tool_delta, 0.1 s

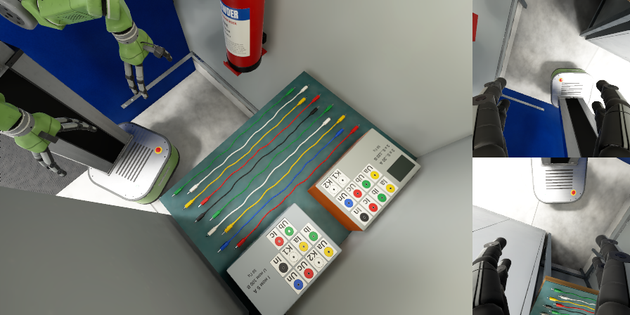R -505 579 221, 0 100 0, 42 0 91, 126, tips 18 -74 147, 18 74 147, -18 74 147, -18 -74 147. L -298 579 463, 0 100 0, -42 0 -91, 126, tips 18 74 147, 18 -74 147, -18 -74 147, -18 74 147. Base. Camera 746, -6 95 30, 100 6 0

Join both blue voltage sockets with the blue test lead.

R500500500 L501500499500500502500
